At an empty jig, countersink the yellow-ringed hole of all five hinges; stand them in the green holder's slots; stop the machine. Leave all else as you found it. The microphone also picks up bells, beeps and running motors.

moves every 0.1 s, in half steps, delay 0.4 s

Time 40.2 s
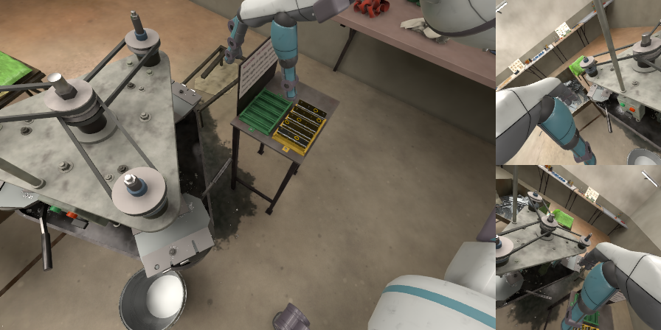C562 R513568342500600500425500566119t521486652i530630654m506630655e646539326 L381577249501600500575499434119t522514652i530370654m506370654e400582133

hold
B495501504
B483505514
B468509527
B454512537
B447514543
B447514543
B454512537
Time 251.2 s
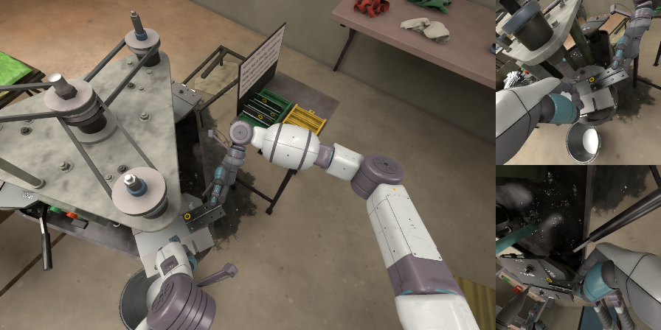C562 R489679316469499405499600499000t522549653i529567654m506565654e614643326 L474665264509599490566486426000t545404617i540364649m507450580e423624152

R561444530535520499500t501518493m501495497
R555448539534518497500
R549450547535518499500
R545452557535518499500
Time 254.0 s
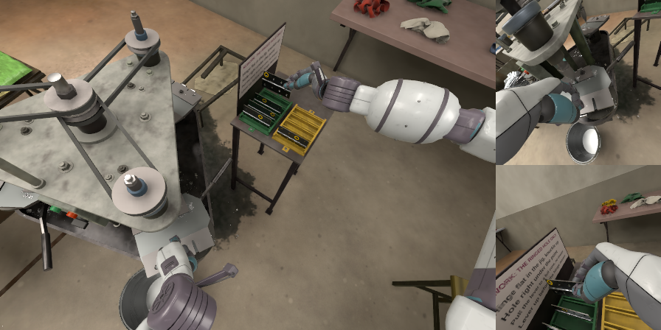C562 R553643418438568538553501585000t522549653i529567654m507565653e663585308 L474665264509599490566486426000t545404617i540364649m507450580e423624152

hold
hold
hold
hold
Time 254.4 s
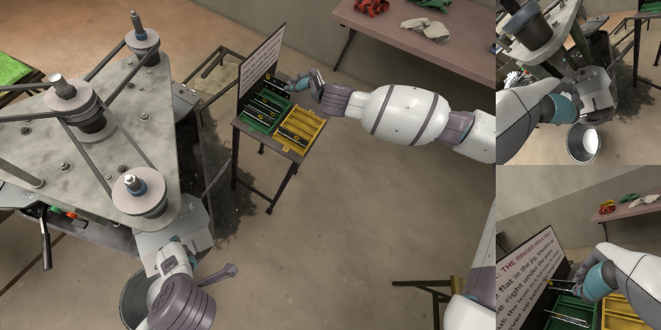C562 R554647419438568539554500584000t522549653i529567654m507565653e663587308 L474665263509599490566486426000t545404617i540364649m507450580e423624152

R500498500
R500496500
Rt500517493m500495498
hold
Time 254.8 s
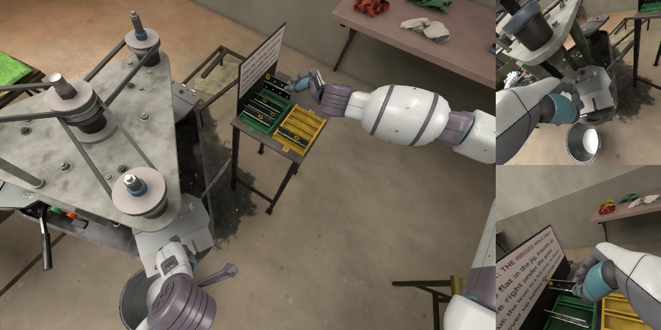C562 R554647419438568539554500584000t522549653i529567654m507565653e663587309 L474665264509599490566486426000t545404617i540364649m507450580e423624152

hold
hold
hold
hold
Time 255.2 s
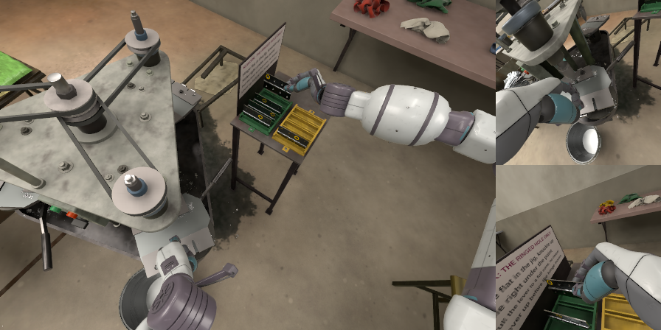C562 R554647420438568539554500584000t522549652i529567654m506565653e663587309 L474665263509599490566486426000t545404617i540364649m507450580e423624152

hold
hold
hold
hold
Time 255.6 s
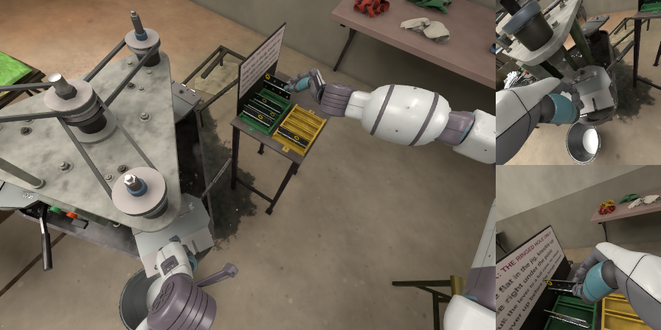C562 R554647420438568539554500584000t522549652i529567654m506565654e663587309 L474665263509599490566486426000t545404617i540364649m507450580e423624152

hold
hold
hold
hold
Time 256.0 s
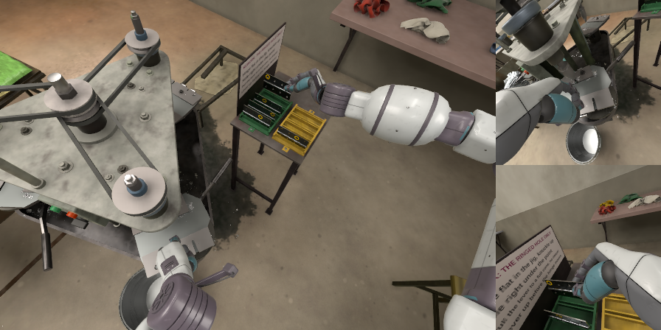C562 R554647420438568539554500584000t522549652i529567654m506565654e663587308 L474665263509599490566486426000t545404617i540364649m507450580e423624152

hold
hold
hold
hold
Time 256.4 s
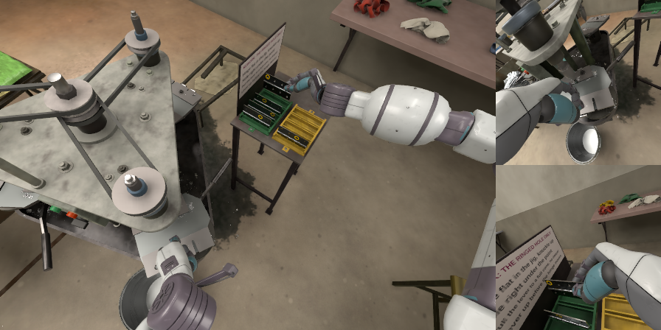C562 R554647420438568539554500584000t522549652i529567654m506565654e663587308 L474665263509599490566486426000t545404617i540364649m507450580e423624152

hold
R496510499506498497500
R493522499511498492500
R490536499513498490500
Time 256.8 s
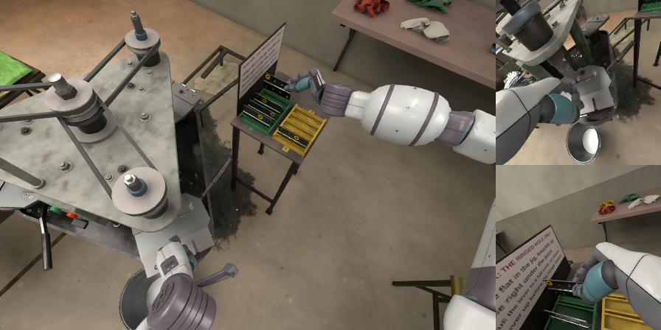C562 R554647420438568539554500584000t522549652i529567654m506565654e663587308 L474665263509599490566486426000t545404617i540364649m507450580e423624152

R492542500513498490500
R493542499
R496532499
R501516499
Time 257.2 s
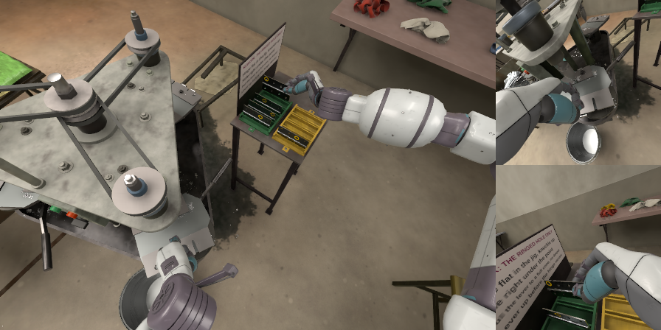C562 R553650419441568543553493585000t522549652i529567654m506565654e662589310 L474665263509599490566486426000t545404617i540364649m507450580e423624152

hold
hold
R500498500
hold
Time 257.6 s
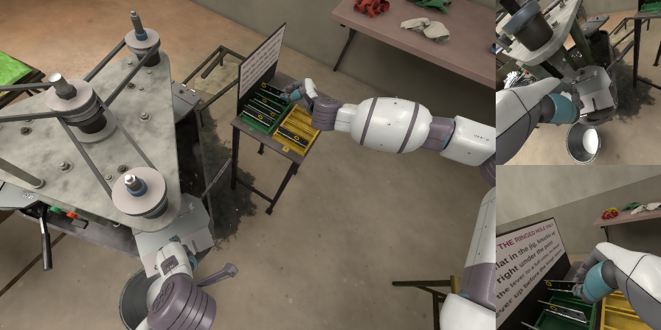C562 R552657419442568544552489585000t522549652i529567654m506565654e660591311 L474665264509599490566486426000t545404617i540364649m507450580e423624152

Rt499517494m500495498
hold
hold
hold
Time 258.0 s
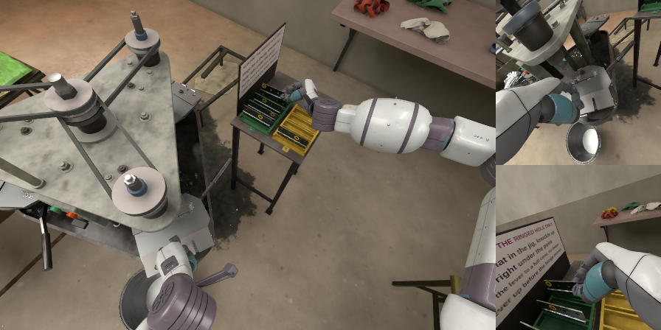C562 R552657419442568544552489585000t522549652i529567654m506565654e660591311 L474665263509599490566486426000t545404617i540364649m507450580e423624152

hold
hold
hold
hold
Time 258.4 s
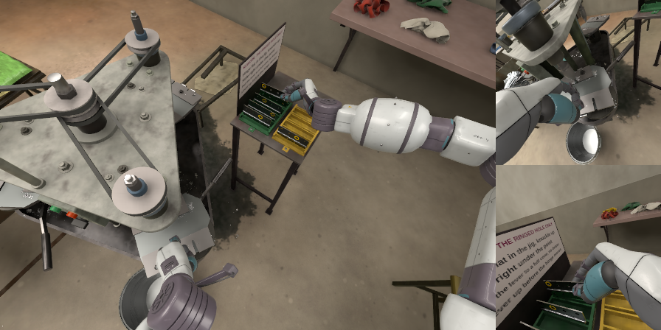C562 R552657419442568544552489585000t521549652i529567654m506566654e660591311 L474665263509599490566486426000t545404617i540364649m507450580e423624152

hold
hold
hold
hold
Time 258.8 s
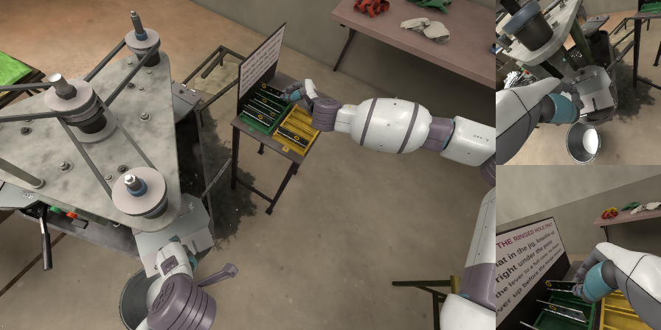C562 R552657419442568544552489585000t521549652i529567654m506566654e660591311 L474665263509599490566486426000t545404617i540364649m507450580e423624152

hold
hold
hold
hold
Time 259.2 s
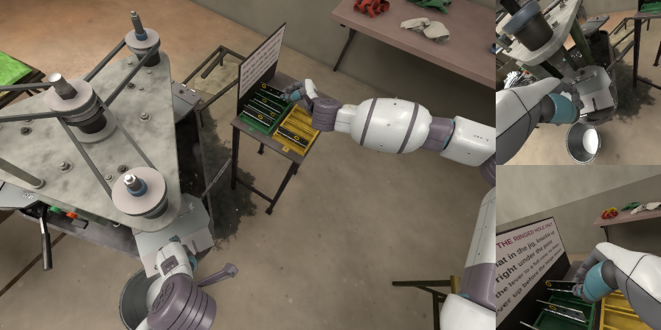C562 R552657419442568544552489585000t521549652i529567654m506566654e660591311 L474665263509599490566486426000t545404617i540364649m507450580e423624152

hold
R500500500501502499500
R499500499501504499500
R497504497503504500500
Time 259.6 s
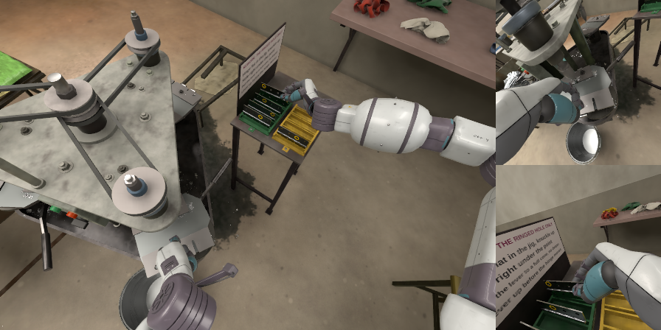C562 R552657419442568544552489585000t521549652i529567654m506566654e660591311 L474665263509599490566486426000t545404617i540364649m507450580e423624152

R499508499
R500510500500502500500
R499510501
R497510500
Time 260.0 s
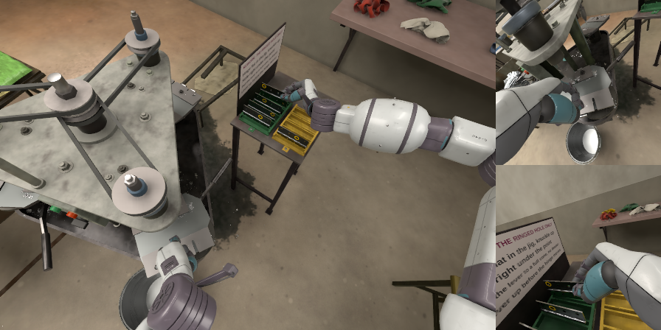C562 R552658419443568546553488584000t521549652i529567654m506566654e660592312 L474665263509599490566486426000t545404617i540364649m507450580e423624152

R497512500503500500500
R499512501504500501500
R501512499503500503500
R503512497504500504500
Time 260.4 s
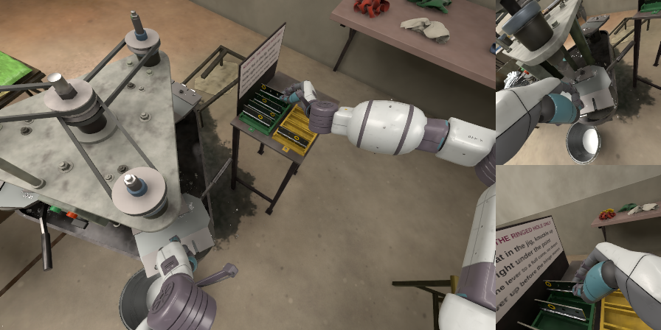C562 R552660419444568546554488583000t521549652i529567654m506566654e659593312 L474665263509599490566486426000t545404617i540364649m507450580e423624152

R503512497
R503512497503500503500
R501508499503500503500
R501504499
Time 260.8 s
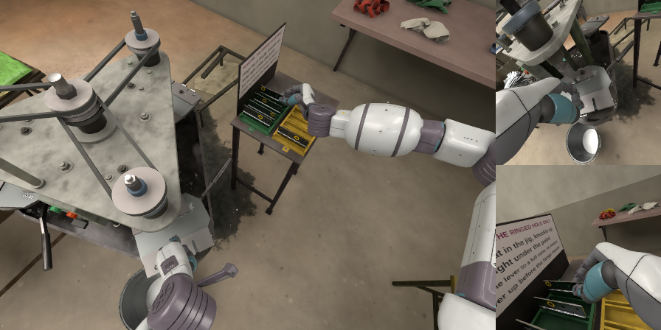C562 R552662419443566548554487583000t521549652i529567654m506566654e659594313 L474665264509599490566486426000t545404617i540364649m507450580e423624152

hold
hold
hold
hold
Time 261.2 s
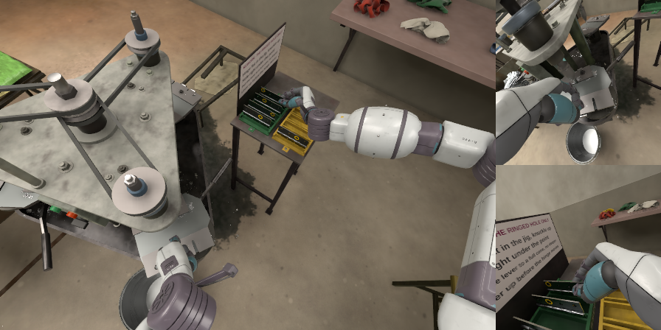C562 R552664419442565549554486583000t521549652i529567654m506566654e658594313 L474665263509599490566486426000t545404617i540364649m507450580e423624152

hold
hold
hold
hold
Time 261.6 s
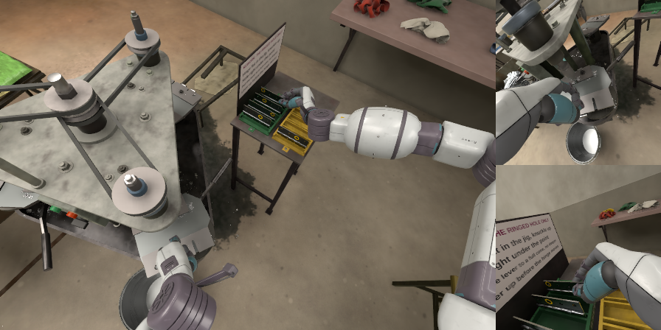C562 R552664419442565549554486583000t521549652i529567654m506566654e658594313 L474665263509599490566486426000t545404617i540364649m507450580e423624152

hold
hold
hold
hold
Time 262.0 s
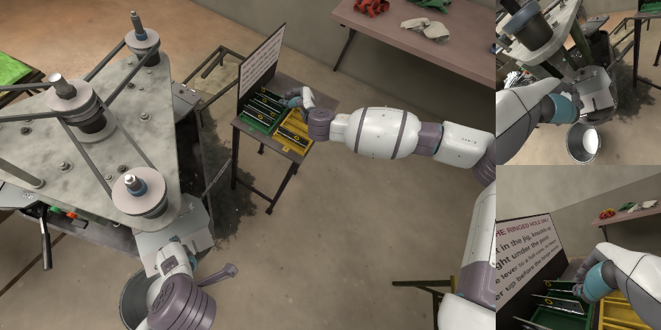C562 R552664419442565549554486583000t521549652i529567654m506566654e658594313 L474665263509599490566486426000t545404617i540364649m507450580e423624152

hold
hold
hold
hold
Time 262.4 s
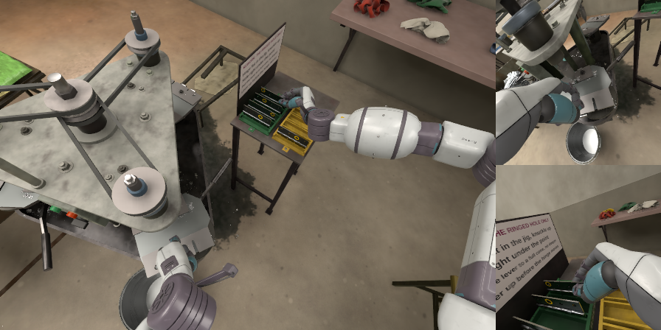C562 R552664419442565549554486583000t521549652i529567654m506566654e659594313 L474665263509599490566486426000t545404617i540364649m507450580e423624152

hold
hold
Rt500512496i500492497m500496499
Rt500503499i500498499m500499500
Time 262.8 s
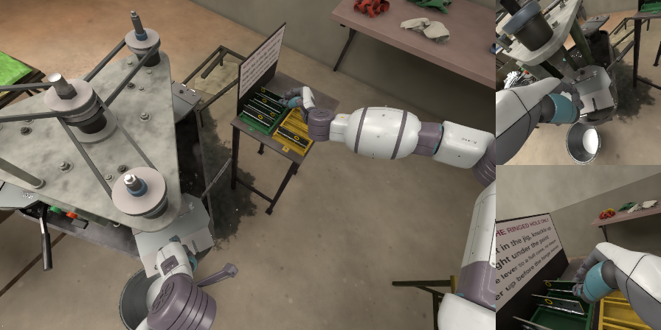C562 R552664419442565549554486583000t521549652i529567654m506566654e659594313 L474665263509599490566486426000t545404617i540364649m507450580e423624152

Rt500499500i500501500m500501500
hold
Ri500501500m500501500
Rt500500499i500501500m500501500
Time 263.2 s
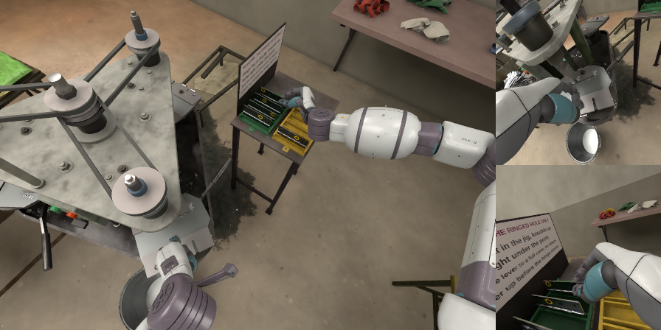C562 R552664419442565549554486583000t521549653i529567654m506566654e659594313 L474665263509599490566486426000t545404617i540364649m507450580e423624152

Rt500497500i500503500m500504500
Rt500493500i500506500m500508500
hold
Rt500496500
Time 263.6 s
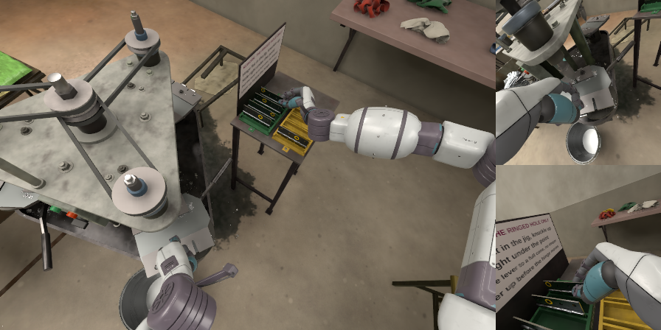C562 R552664419442565549554486583001t521547653i529569654m506567654e659594313 L474665263509599490566486426000t545404617i540364649m507450580e423624152

hold
hold
hold
hold
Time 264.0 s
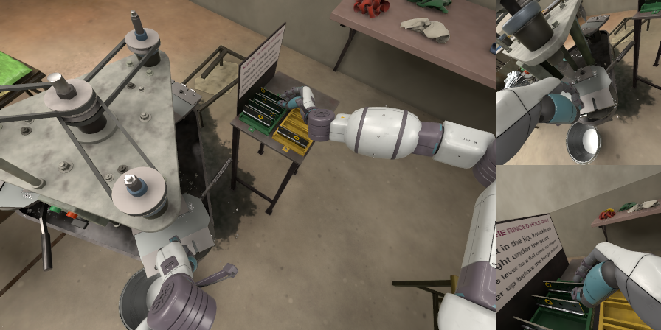C562 R552664419442565549554486583013t521541653i529575654m506575654e659594313 L474665263509599490566486426000t545404617i540364649m507450580e423624152

hold
hold
R503498497
R513488490
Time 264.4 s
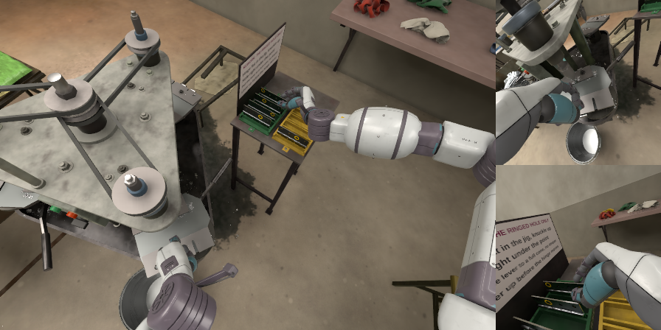C562 R552664419442565549554486583014t521541653i529575654m506575654e659594313 L474665263509599490566486426000t545404617i540364649m507450580e423624152

R526474480
R534464472
R543462464
R558470454
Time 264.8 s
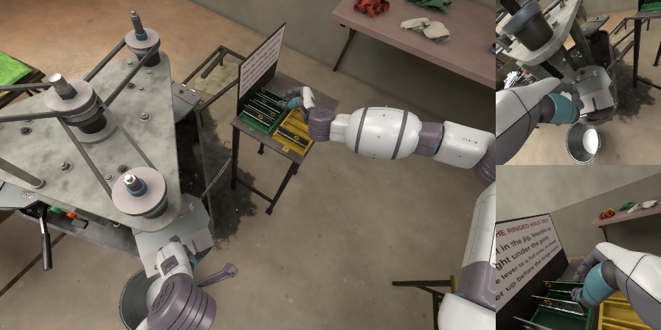C562 R553664418442565549554486583014t521541653i529575654m506575654e659593312 L474665264509599490566486426000t545404617i540364649m507450580e423624152

R568478441e547434442
R561486423496500499500e556452437
R546492407493500499500e550464440
R528500397490500496500e547484445
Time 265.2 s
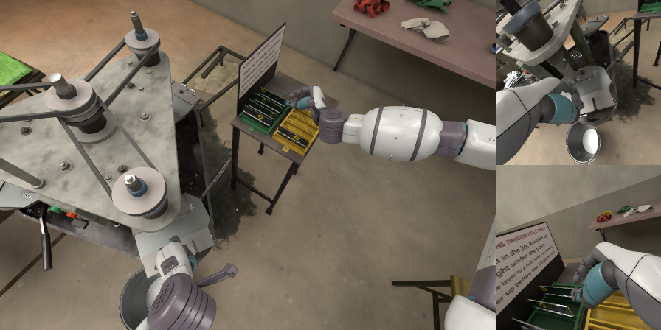C562 R562657411442565549555486583014t521541653i529575654m506575654e666582305 L474665263509599490566486426000t545404617i540364649m507450580e423624152

R516506394489500494500e541490451
R509506395490500496500
R511506400490500496500
R509504412490500496500
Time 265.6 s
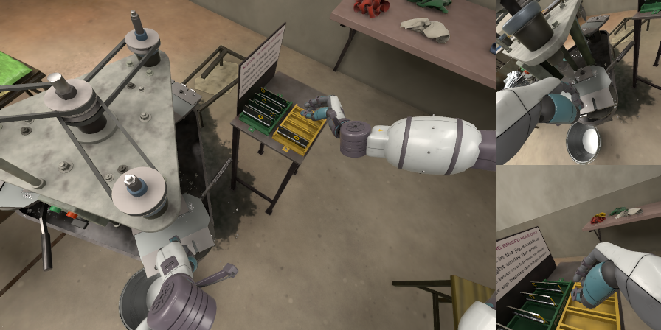C562 R572655393443567548555488583014t521541653i529575654m506575654e676574293 L474665263509599490566486426000t545404617i540364649m507450580e423624152

R506504429492500497500
R503504452494500497500e511494483
R502504470496500499500e513506487
R500502486e509508494
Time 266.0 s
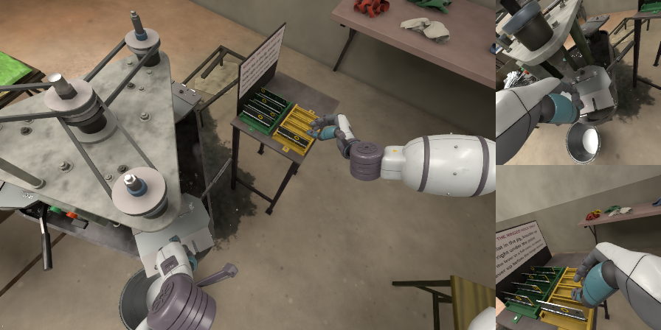C562 R575656373445571544555492583014t521541653i529575654m506575654e682570285 L474665263509599490566486426000t545404617i540364649m507450580e423624153

hold
hold
hold
R500500500
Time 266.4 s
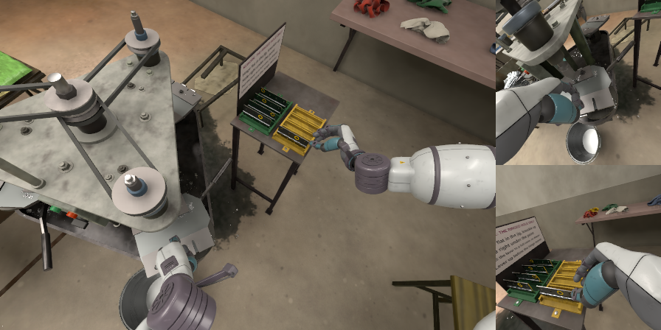C562 R575656366446573542556493583014t521541653i529575654m506575654e684570282 L474665263509599490566486426000t545404617i540364649m507450580e423624152

hold
hold
hold
hold
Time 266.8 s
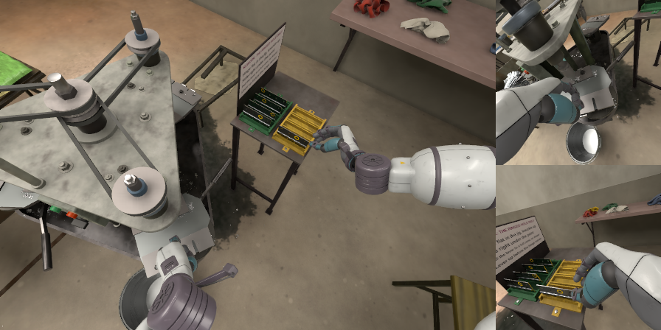C562 R575656366446573542555494583014t521541653i529575654m506575654e684570282 L474665263509599490566486426000t545404617i540364649m507450580e423624152

hold
hold
hold
hold
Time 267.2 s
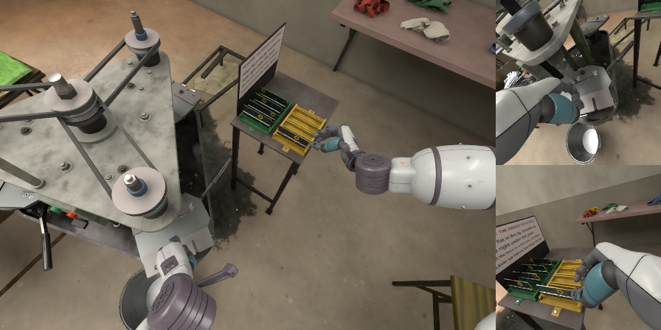C562 R575656366446573542555494583014t521541653i529575654m506575654e684570282 L474665263509599490566486426000t545404617i540364649m507450580e423624152

hold
hold
hold
hold
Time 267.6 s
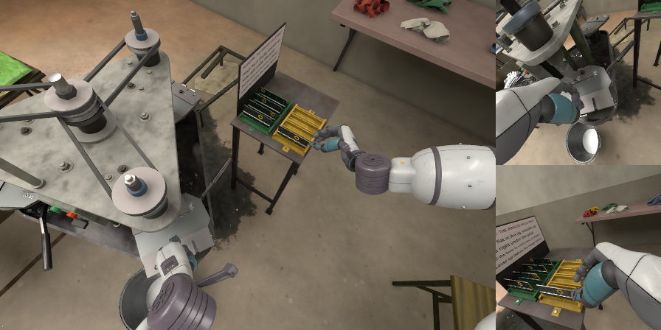C562 R575656366446573542555494583014t521541653i529575654m506575654e684570282 L474665263509599490566486426000t545404617i540364649m507450580e423624152

hold
hold
R491512506
R483522514
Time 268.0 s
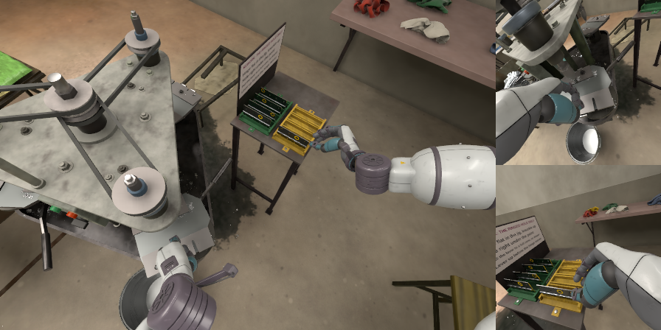C562 R575656366446573542555494583014t521541653i529575654m506575654e684570282 L474665263509599490566486426000t545404617i540364649m507450580e423624152

R477530517
R479530518
R480526514501500499500
R482522513
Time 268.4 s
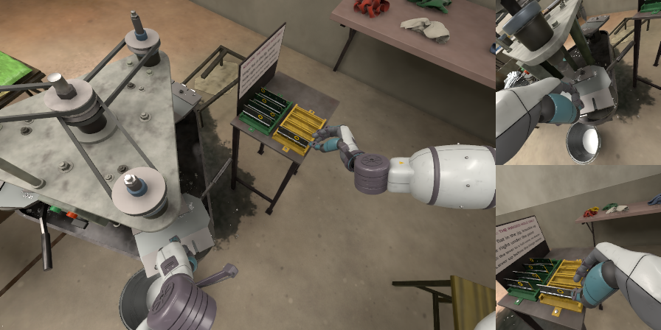C562 R574658367446573542555494583014t521541653i529575654m506575654e683572284 L474665263509599490566486426000t545404617i540364649m507450580e423624152

R489514508
hold
hold
hold
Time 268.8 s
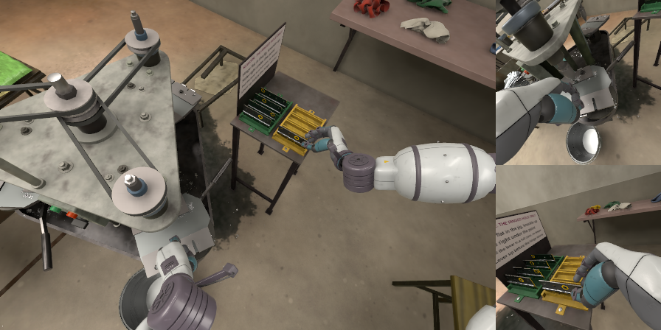C562 R570664370446573542555493583014t521541653i529575654m506575654e679576291 L474665263509599490566486426000t545404617i540364649m507450580e423624152

hold
hold
hold
hold
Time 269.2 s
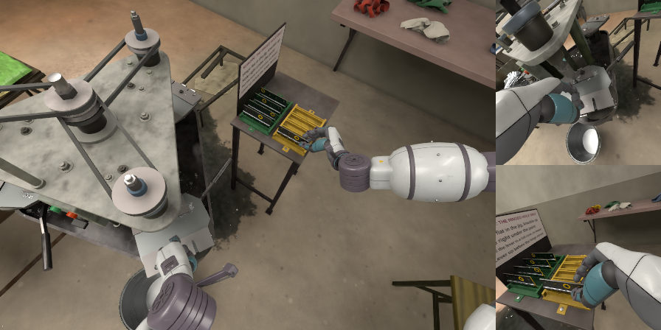C562 R569664370446573542555493583014t521541653i529575654m506575654e679577292 L474665263509599490566486426000t545404617i540364649m507450580e423624152

Ri500499500m500498500
Rt500504500i500496500m500495500
hold
Ri500496500m500495500
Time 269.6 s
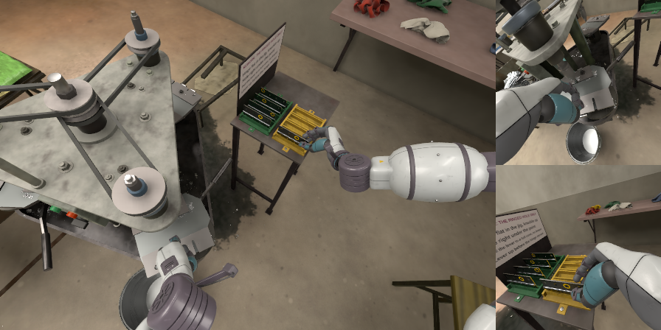C562 R569664370446573542555493583014t521541653i529575654m506575654e679577292 L474665263509599490566486426000t545404617i540364649m507450580e423624152

Rt500503500i500496500m500495500
Ri500496500m500495500
Rt500503501i500496500m500496500
Rt500503501i500495500m500497500
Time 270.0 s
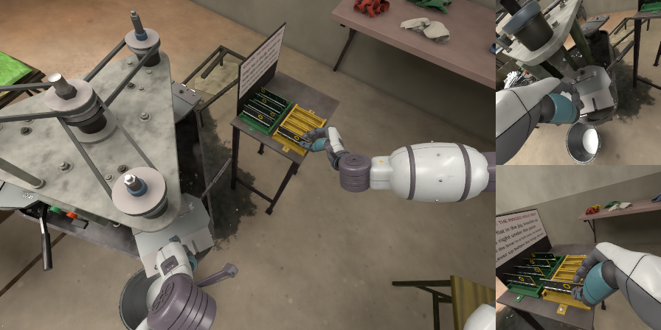C562 R569664370446573542555493583006t521544653i529571654m506570654e679577292 L474665263509599490566486426000t545404617i540364649m507450580e423624152

Rt500499500i501500500m500499500
Rt501507497i500496498m500497498
Rt501514494i500492496m500495497
Rt502519492i499489495m501494496
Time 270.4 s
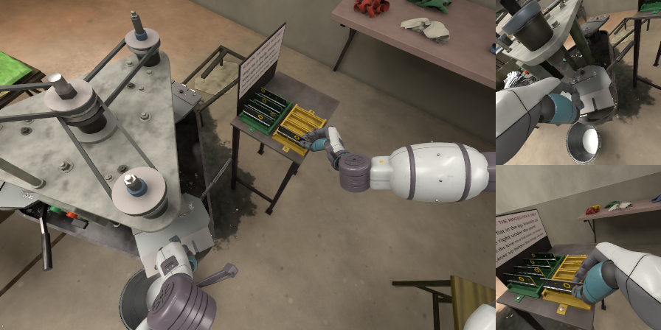C562 R569664370446573542555493583000t521546654i529567655m506566655e679577291 L474665263509599490566486426000t545404617i540364649m507450580e423624152

Rt502517494
Rt502517494m501494497
hold
hold
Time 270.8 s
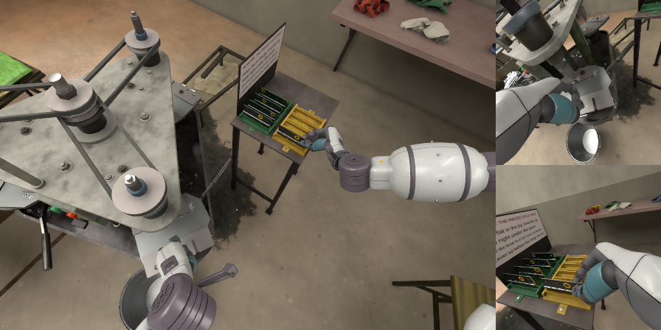C562 R569665370446573542555493583000t522548652i530565654m506565654e679577292 L474665264509599490566486426000t545404617i540364649m507450580e423624152

hold
hold
hold
hold
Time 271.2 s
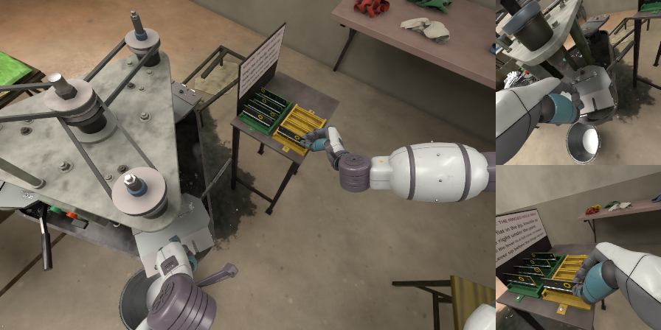C562 R569664370446573542555493583000t522548652i529565654m506565654e679577292 L474665263509599490566486426000t545404617i540364649m507450580e423624152

R500496500
R500482500
R501460499
R509434494
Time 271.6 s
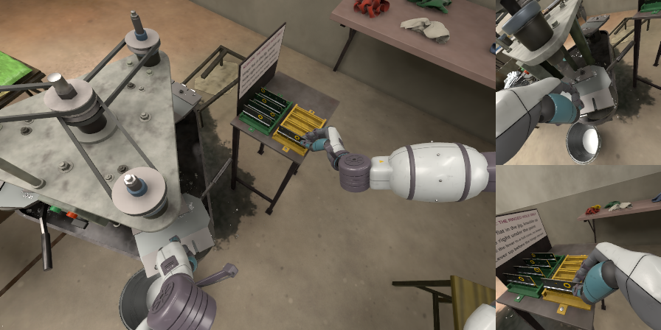C562 R569664370446573542555493583000t522548652i529565654m506565654e679577292 L474665263509599490566486426000t545404617i540364649m507450580e423624152

R510416487497500500500
R495422475487494501500
R471444462476488504500
R452474457469484505500
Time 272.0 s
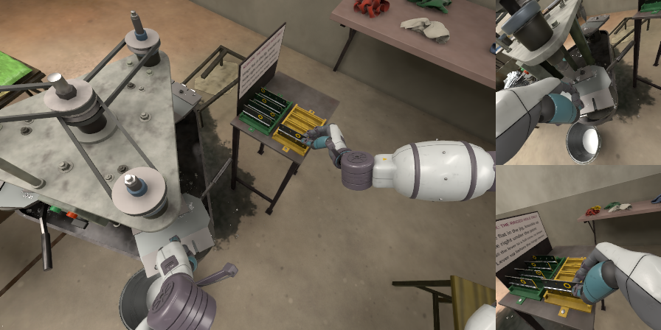C562 R569658370446573542555493583000t522548652i529565654m506565654e680574288 L474665264509599490566486426000t545404617i540364649m507450580e423624152

R445496459465482507500
R441510460463480505500
R441512460463482505500 L500500500
R442512459463482505500
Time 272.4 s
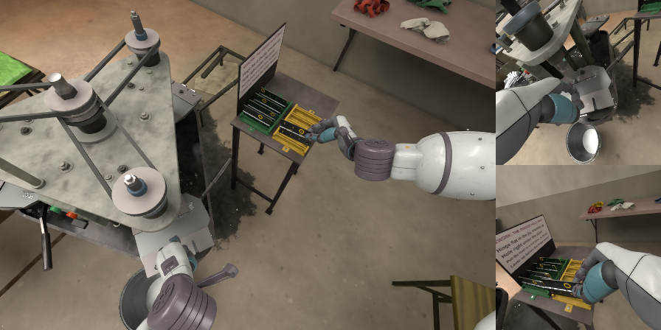C562 R565646363443577528550506586000t522548652i529565654m506565654e682567283 L474665263509599490566486426000t545404617i540364649m507450580e423624152

R442512459463482505500
R441512460465482507500
R441514460465482507500e477542542
R441514460465482507500
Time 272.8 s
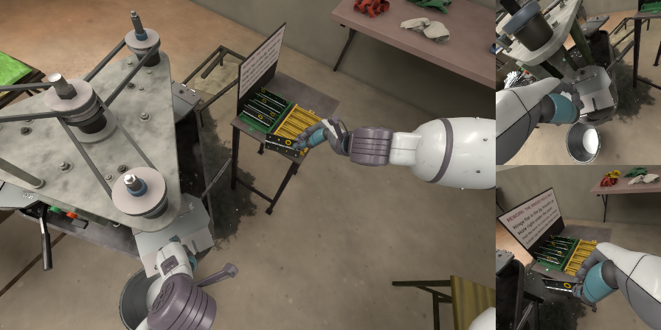C562 R553648353438579501539529587000t522548652i529566654m506564654e678566287 L474665263509599490566486426000t545404617i540364649m507450580e423624152

R441514460463482505500
R439514459463482505500
R439514459463482505500
R441516460465482507500
